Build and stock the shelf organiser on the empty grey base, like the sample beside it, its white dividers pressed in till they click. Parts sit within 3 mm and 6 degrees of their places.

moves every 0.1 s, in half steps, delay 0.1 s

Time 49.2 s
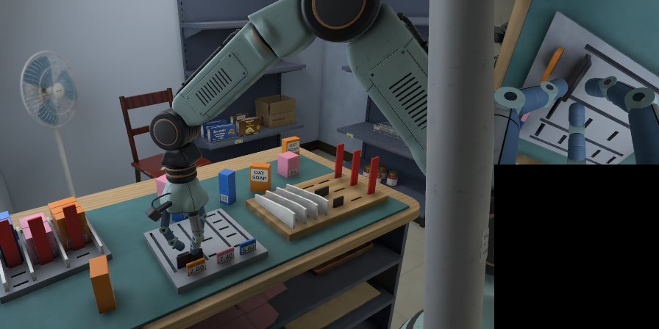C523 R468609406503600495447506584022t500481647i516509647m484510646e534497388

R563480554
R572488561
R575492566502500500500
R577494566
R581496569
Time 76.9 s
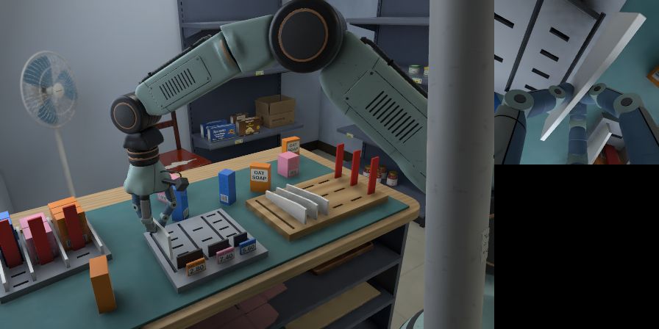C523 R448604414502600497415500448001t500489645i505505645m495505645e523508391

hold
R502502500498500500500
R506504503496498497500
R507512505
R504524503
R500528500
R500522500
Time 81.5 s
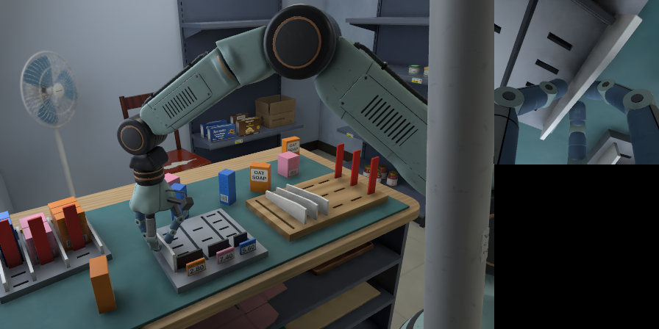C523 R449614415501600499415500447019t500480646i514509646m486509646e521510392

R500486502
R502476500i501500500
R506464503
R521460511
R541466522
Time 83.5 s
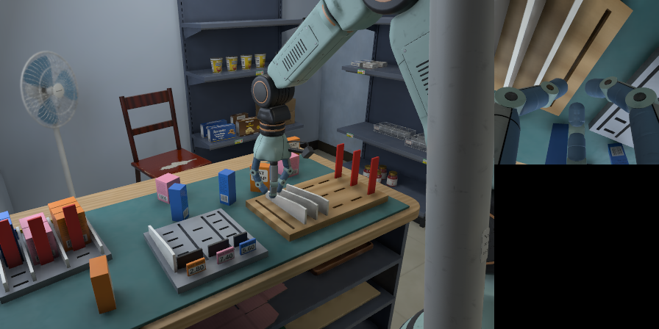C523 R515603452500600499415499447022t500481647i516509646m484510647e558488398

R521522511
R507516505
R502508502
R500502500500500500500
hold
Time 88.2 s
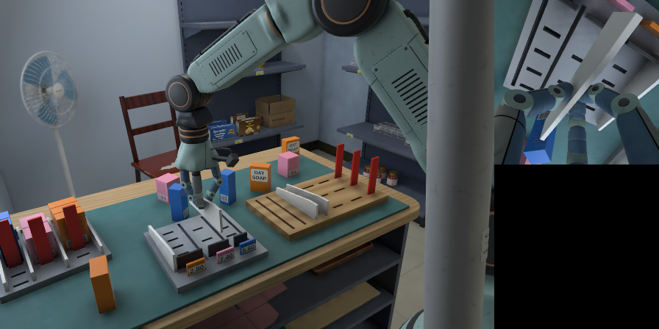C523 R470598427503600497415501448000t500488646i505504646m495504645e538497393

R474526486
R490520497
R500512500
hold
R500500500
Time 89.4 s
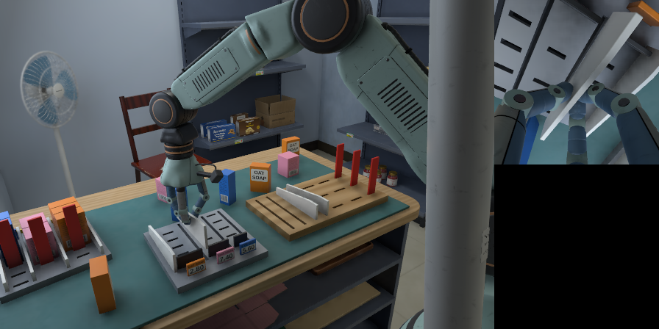C523 R464606424503600495415500448000t500488646i505504646m495504645e531502395

R500520500
R500516500
R500512502
R500508502
R500504502
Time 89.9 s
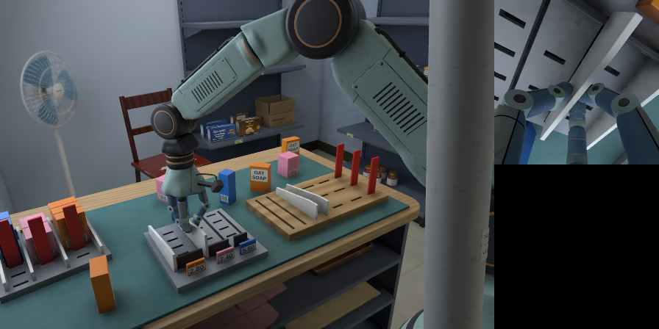C523 R464611424503600495415500448000t500488646i505504646m495504645e530504396

R497500504
R497500506
R497502504502500500500
R500504500506500503500
R500504498
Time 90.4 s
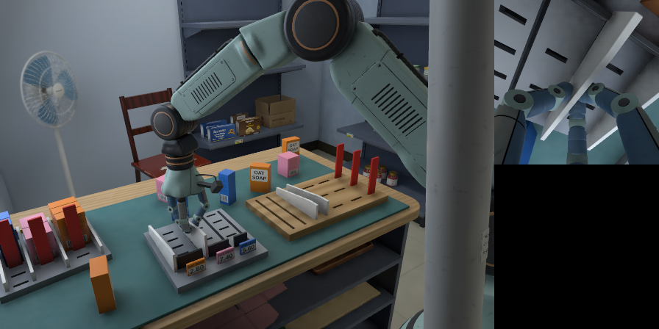C523 R464612425503600496415501448000t500488646i505504646m495504645e529504396

R500504498504500503500
R502506498
R502506498
hold
hold
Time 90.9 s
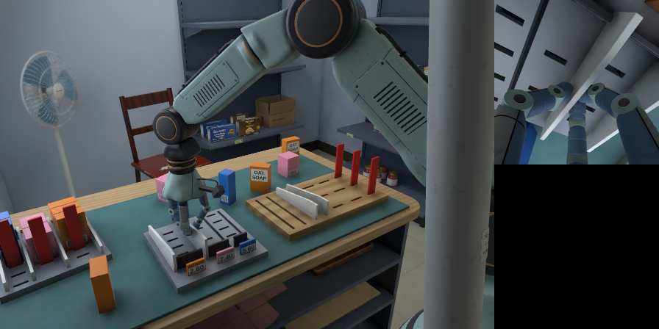C523 R464613424501600499415500448000t500488646i505504646m495504645e530503395

hold
R500506500
R500512498
R500516498
R500516498
R500518500
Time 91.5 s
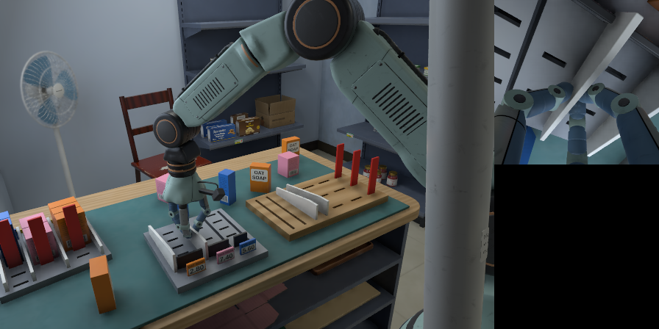C523 R464615424501600499415500448000t500488646i505504646m495504645e529504395

R500518500500498498500t500527482
R500512498
R500506498
R502498500
R502492500
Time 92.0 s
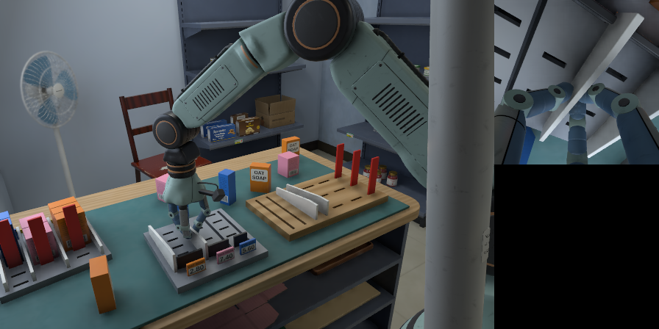C523 R464615424502600499415501447000t500488646i505504645m495504645e529504395

R500492500
hold
hold
Rt500515492i483489487m518489487
Rt500501500i499500500m501500500
Rt500498500i502501500m498501500
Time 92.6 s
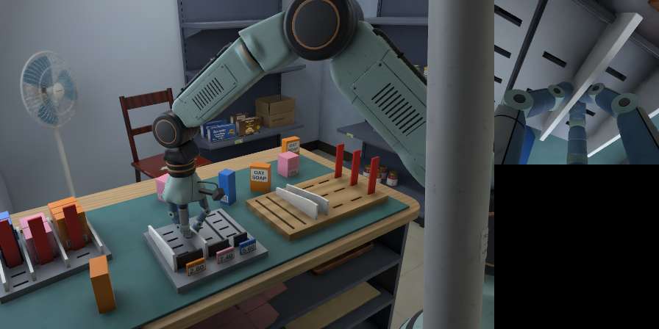C523 R464614424502600499415501447002t500488646i506504646m495504646e529504395

Rt500496499i503502499m497502499
Rt500493499i508504499m492504499
Rt500493500i509504500m491504500
Rt500498501
Ri504501501m496501501
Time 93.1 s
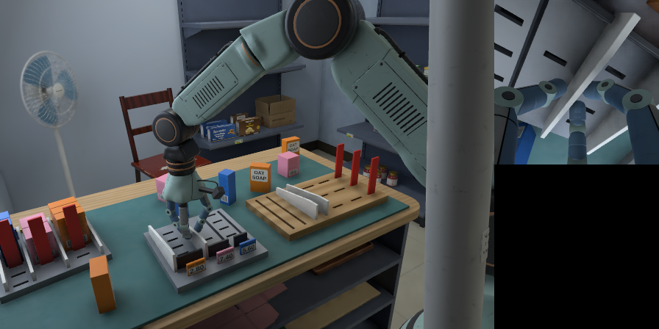C523 R464614424502600499415501447020t500479646i514509646m486509645e529504395

R502496498
R500486500
R502470500
R506454503
R522448513
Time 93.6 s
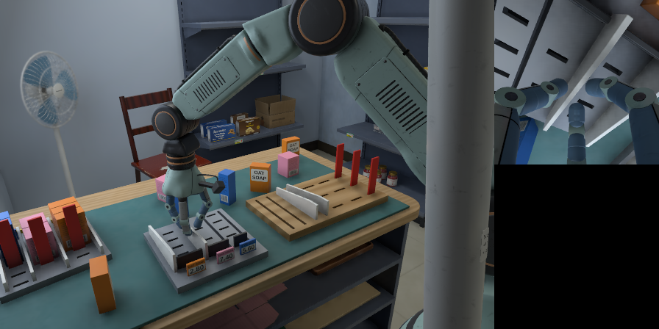C523 R464609424502600499415501447022t500481647i517510647m484510646e531502395

R545454527
R565466538500502500500
R580480546
R588492550500500500500
R591500552
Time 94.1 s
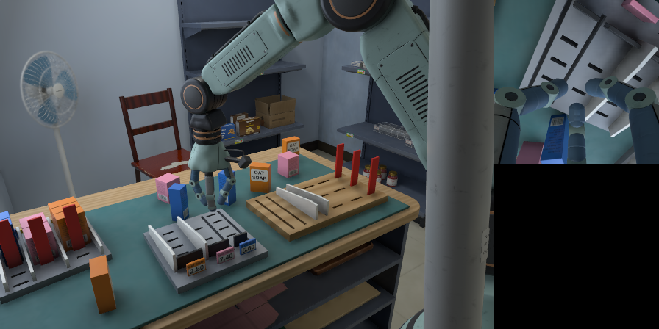C523 R483600435501600499415500448022t500481647i517510647m484510646e545493395

R593502552
R591502552502500500500
R591502552
R591504552
R589506552
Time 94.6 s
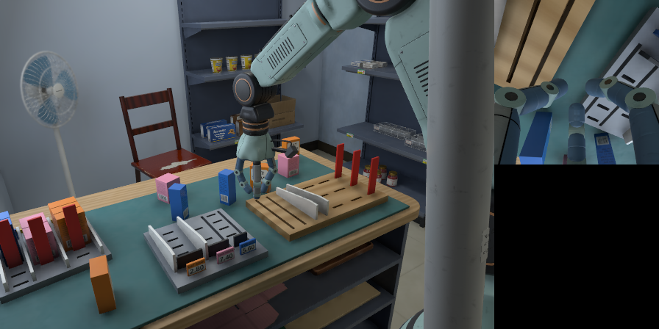C523 R508600449500600499415500448022t500481647i517510647m484510646e556488396

R588510550
R578514544
R567522536
R546526527
R522524513
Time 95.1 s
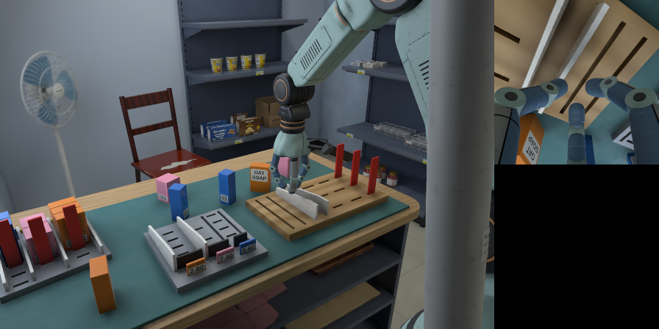C523 R527604459500600499415499448022t500481647i517509647m484509646e561488400

R507516505
hold
hold
hold
R500508500
R500514500
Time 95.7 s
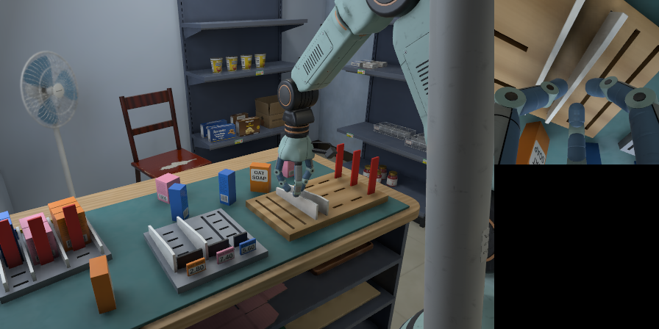C523 R528607460500600500415500448022t500481647i517509647m484510646e561489402

R498522500
R498526500502500500500
R500524500
R500516500
R500510500
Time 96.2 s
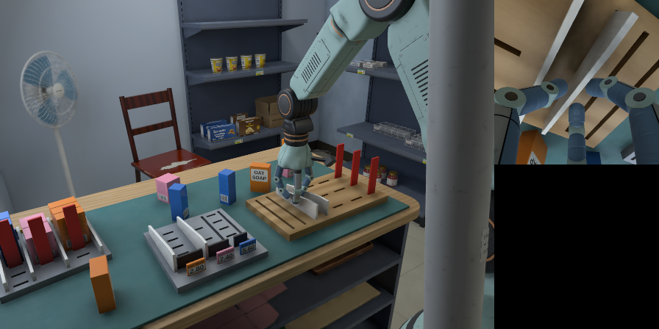C523 R528613460500600500415500448022t500481647i517509647m484510646e559491405

hold
hold
hold
Rt500506500i496498500m504498500
hold
Rt500506500i495497500m504498500
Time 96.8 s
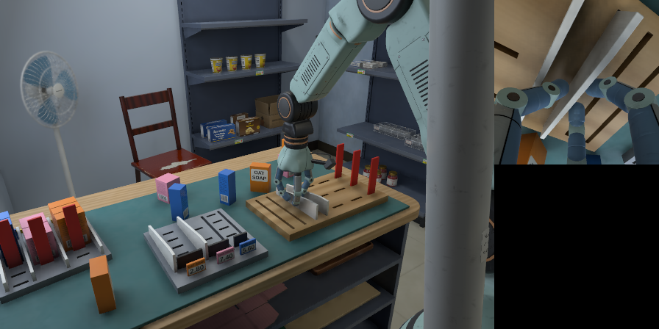C523 R528614460500600500415500448016t500485647i514508647m486508646e559492405

Rt500506500i495497500m504498500
Rt500504500i495497500m504498500
Rt500500499i495497499m504497500
Ri494496499m505497500
Ri494496499m505496500
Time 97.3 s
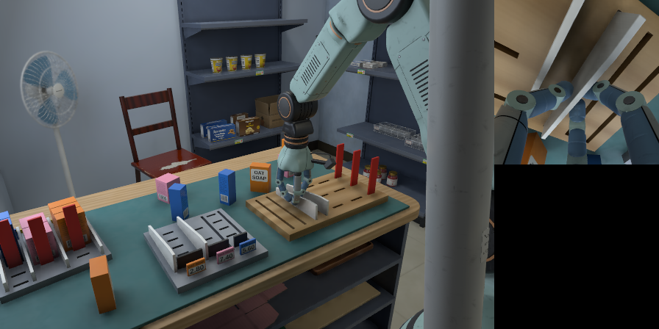C523 R528614460500600500415500448008t500486647i509506647m491506647e559492405

Rt500507497i494496496m506496496
Rt500519491i481488486m518489486
Rt500528483i471482474m528483474
Rt500529480i469480469m530481471
R500494500t500529480
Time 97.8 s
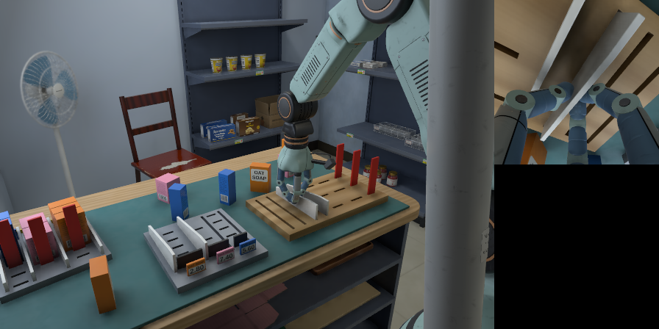C523 R528614460500600500415501448001t500489646i505505646m495505645e559492405

R500486498i470480470m530481471
R500472498
R500460500
R491454495
R476456486
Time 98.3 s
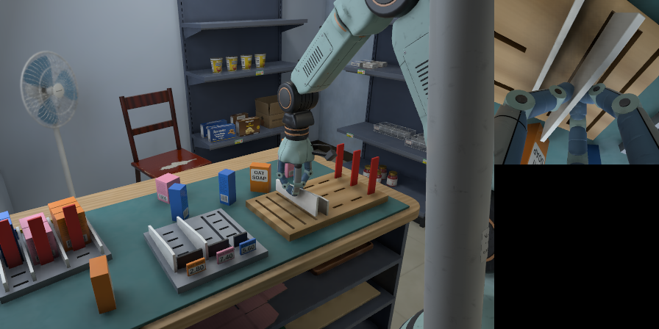C523 R528606460500600501415500448001t500489646i505505646m495505645e561489401

R457462475498500500500
R438470467
R425478460498500500500
R420482456
R416484453498500500500
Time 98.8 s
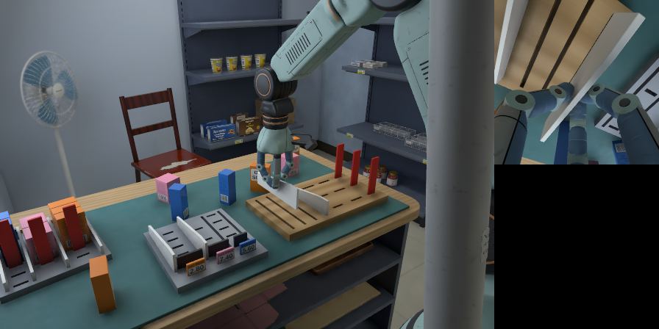C523 R513598452501600500415501448001t500489646i505505646m495505645e559487397

R414486451
R412488450498500500500
R414492453496500499500
R418498455i471479471
R422508456
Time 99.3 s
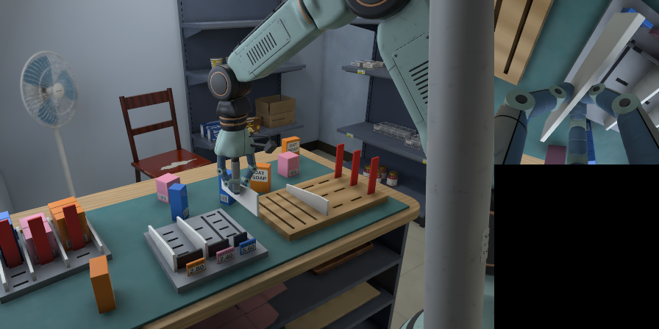C523 R489595439502600498415501448001t500489646i505505646m495505645e550490395

R437522464
R455534475498500500500
R476536486
R493530495
R500518500
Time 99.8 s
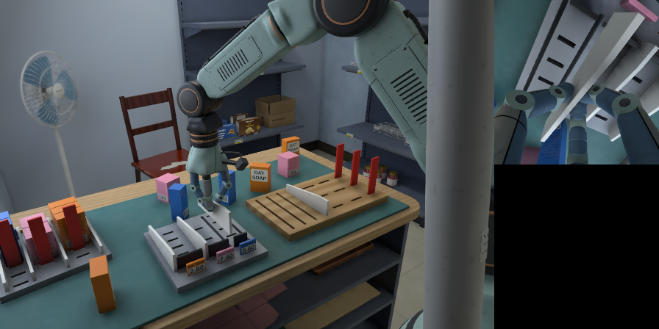C523 R476603431503600497415501448001t500489646i505505646m495505645e540496396

hold
hold
hold
R504502503498500500500
R507506505496500497500
R505516507496500497500
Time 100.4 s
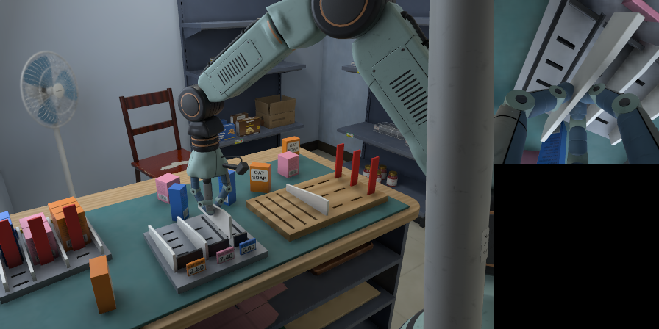C523 R477604432503600496415501448001t500489646i505505646m495505645e539497396

R501526504
R502526500
R502522498
R500516500
R498514502i472479472
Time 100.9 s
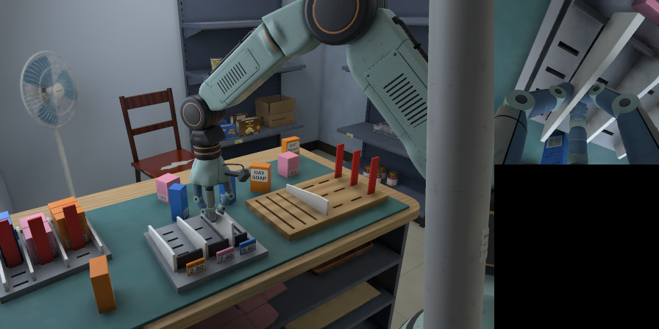C523 R478610432504600495415501448001t500489646i505505646m495505645e537499398

R498508502
R498504502
R497500504
R497500506
R499502504502500500500
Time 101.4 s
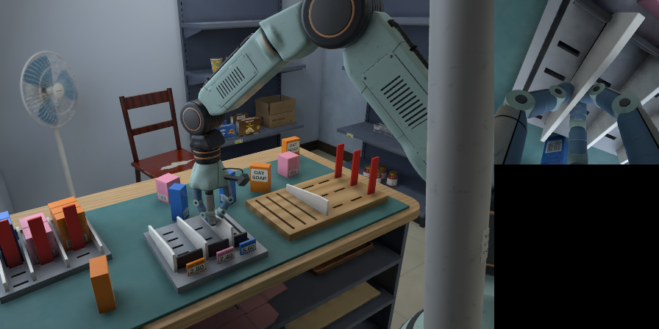C523 R477612433504600495415501448000t500489646i505505646m495505645e536500399

R500504502504500503500
R500504500504500503500
R500506498504500503500
R500506498
R500506498
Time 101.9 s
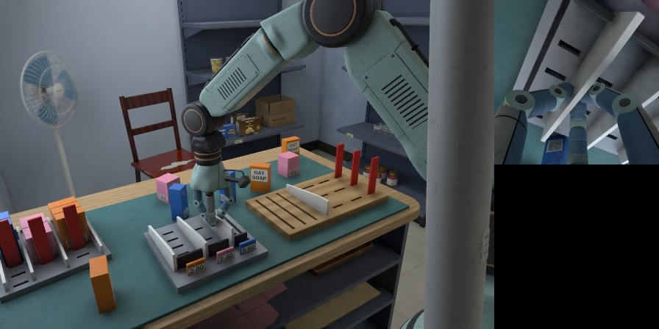C523 R477613433502600497415501448000t500489646i505505646m495505645e537500398

R500504500
hold
hold
R500506500
R500510500
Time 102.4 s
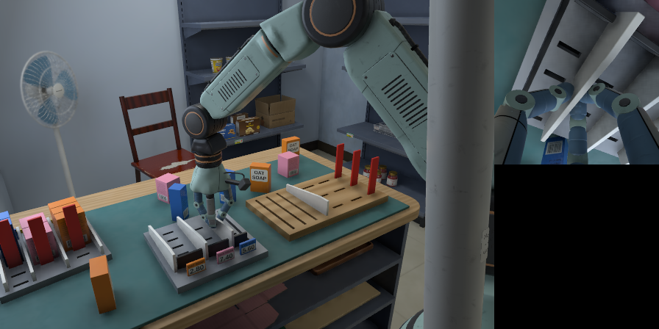C523 R477614433502600498415501448000t500489646i505505646m495505645e536500399

R500514500t499529479i473478472
R500516500500500502500
R500518500
R500518500
R500512500t500528482i469481470
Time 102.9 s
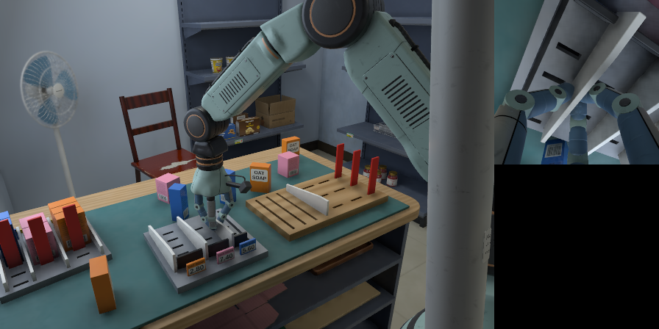C523 R478615433501600498415500448000t500490646i505505645m495505645e536500399

R500504500
R500498500
R500492500t500528481
hold
hold
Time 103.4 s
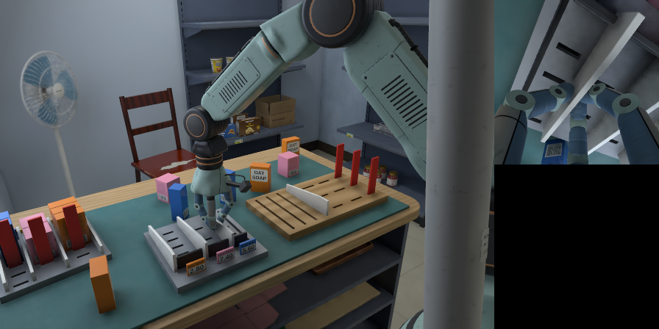C523 R478615433501600498415500448000t500489646i505505645m495505645e536500399

Rt500522487i476484479m524485480
Rt500508496i491494494m509494494
Rt500499500i501500500m499500500
R500494500t500497500i502501500m498501500
Rt500496499i504502499m496502499
Rt500493499i508503500m492503500
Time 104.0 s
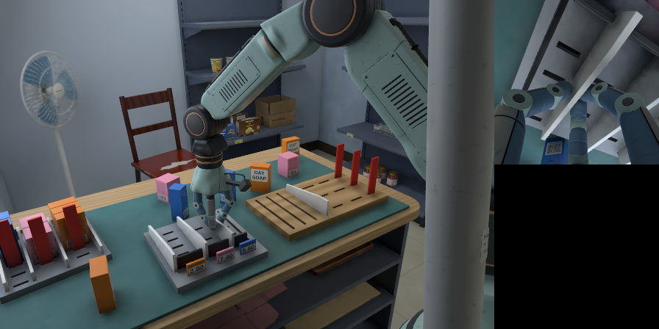C523 R477614433501600498415500448007t500486647i508507646m493507646e537500399

Rt500494500i510504500m490503501
Rt500498501i507502501m493502502
R500500500i503501501m497501501
R500492500
R500482500
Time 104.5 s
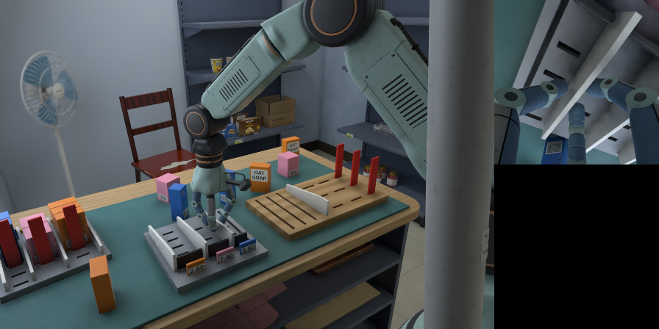C523 R478614433501600498415500448022t500481647i517510647m484510647e537500398

R504468503
R509460505
R530462517
R550468528
R567474538
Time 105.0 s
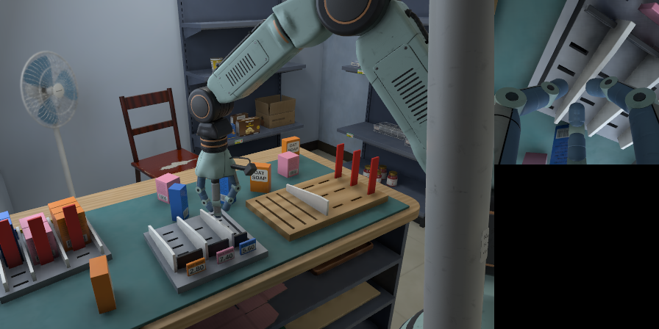C523 R482605435501600498415500448022t500481647i517510647m484510647e541496397

R578482544502500500500
R584488547
R588490548
R588490550
R586492549502498500500
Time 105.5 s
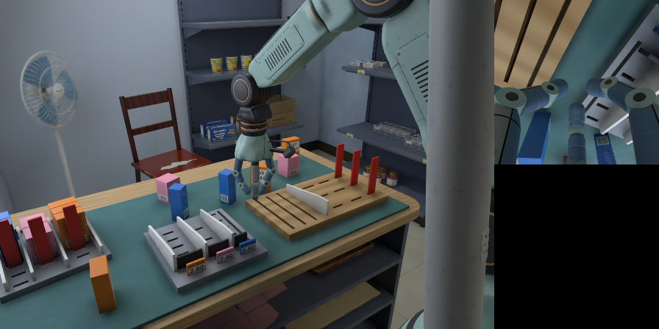C523 R504600448500600498415499448022t500481647i517510647m484510647e554490397

R586494547
R586496547502500498500
R584502547
R578514544
R561528535
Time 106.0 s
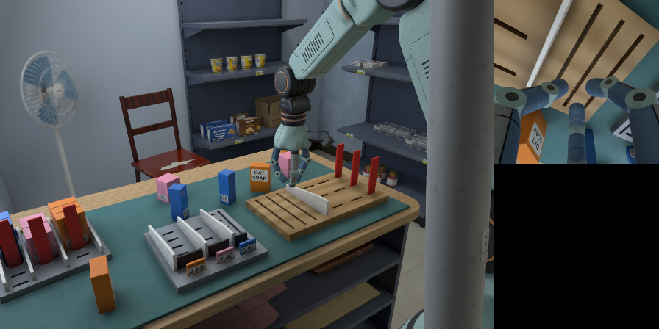C523 R528600461499600499415499447022t500481647i517510647m484510647e562487399

R541536522502500500500
R523530511
R508522503
R502512500
hold
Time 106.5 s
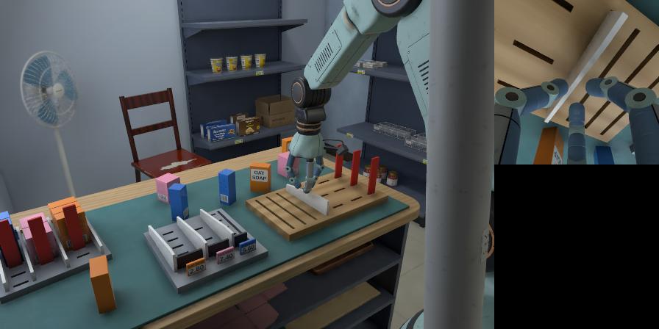C523 R536607465499600500415499447022t500481647i517510647m484510647e564489404

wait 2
R498506500
R498514500
R500522500
R500526500
R500522500500502498500
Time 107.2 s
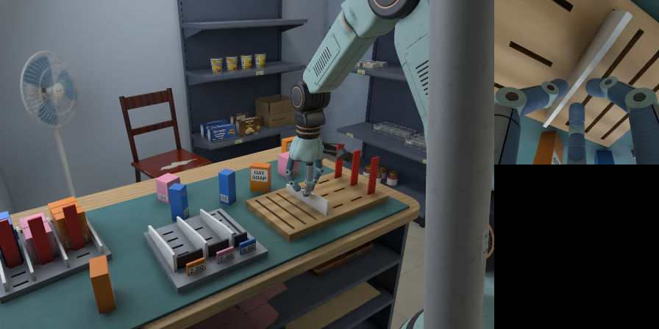C523 R536610465499600500415499447022t500481647i517510647m484510647e563490405

R500514500
R500508500500500500500
hold
hold
hold
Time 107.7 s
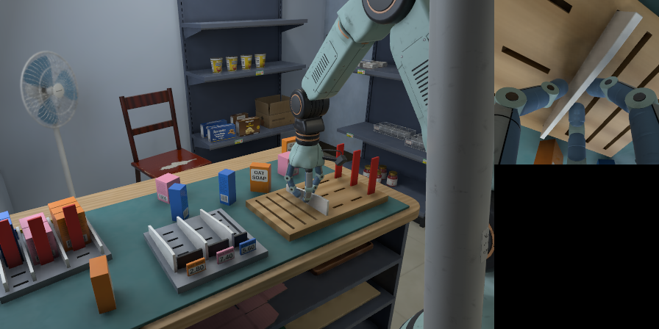C523 R536614465500600500415500448022t500481647i517510647m484510647e562492407

Rt500506500i495497500m504497500
hold
Rt500506500i495497500m505497500
Rt500506500i495497500m505497500
Rt500501500i495497500m505497500
Rt500500499i499499499m506497499
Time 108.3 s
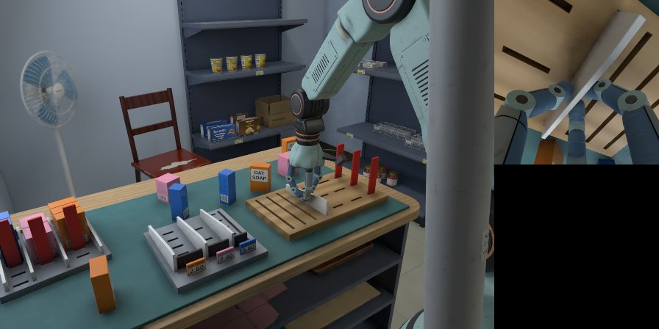C523 R536614465500600500415500448010t500488648i511507648m489507648e562492407

Rm506496499
Rm506496499
Rt500514493i485491491m513491491
Rt500524486i473484480m524485479
Rt500531479i467480471m531480468
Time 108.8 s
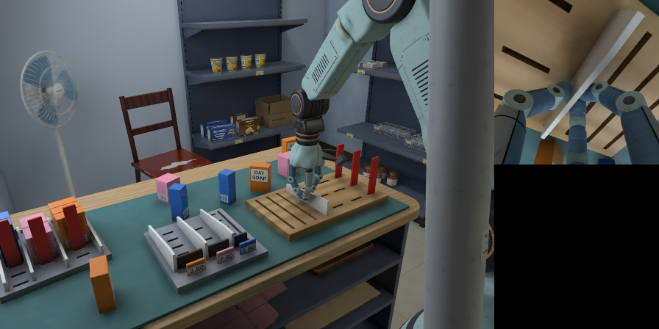C523 R536614465500600500415500448003t500488647i507505645m495505647e562492407

Rt500530480i470481473m530480470
R500494500i470481472
R500484500t500528481
R500472500m529480471
R498458498
